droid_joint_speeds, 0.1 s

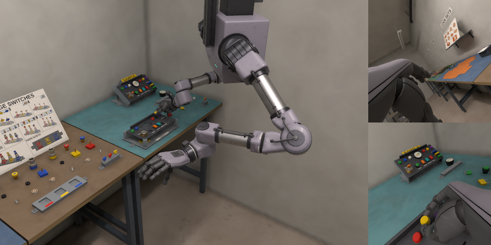R joints -38 25 122 148 65 -31, 291 -388 85, 74 -4 -67, -17 -98 -13, 6, tips 14 32 124, 22 60 126, 5 45 63, -12 43 55, -28 40 50. L joints -38 49 137 141 54 -96, 378 374 228, 60 22 -77, -72 -26 -64, 96, tips 15 12 123, 26 -105 124, 5 -106 125, -16 -106 122, -40 -102 103. Torso joints 603. Base. Camera 441 1311 981, -16 -86 -49, -98 17 1

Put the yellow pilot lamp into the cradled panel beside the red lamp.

[0.02, -0.04, -0.02, -0.04, 0.01, 0.01, 1.00, 0.000, 0.000, 0.000, 0.000, 0.000, 0.000, 0.000, 0.000, 0.000, 0.000, 0.000, 0.000, 0.000, 0.000, 0.000, 0.00, 0.00, 0.00, 0.00, 0.00, 0.00, 0.00, 0.000, 0.000, 0.000, 0.000, 0.000, 0.000, 0.000, 0.000, 0.000, 0.000, 0.000, 0.000, 0.000, 0.000, 0.000, 0.000, 0.000, 0.000, 0.00]
